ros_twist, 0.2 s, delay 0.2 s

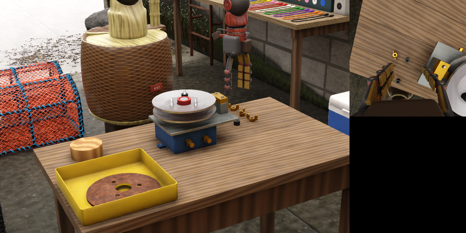R 669 -22 138, 0 0 -100, 18 -98 0, 81. Base. Camera 1846 -1271 727, -71 59 -37, 65 76 -4

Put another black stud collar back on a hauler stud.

twist: {linear: {x: 0.000, y: 0.000, z: 0.000}, angular: {x: 0.00, y: 0.00, z: 0.00}}
gripper: {position: 0.110}
cmd_vel: {linear: {x: 0.000, y: 0.000}, angular: {z: 0.00}}
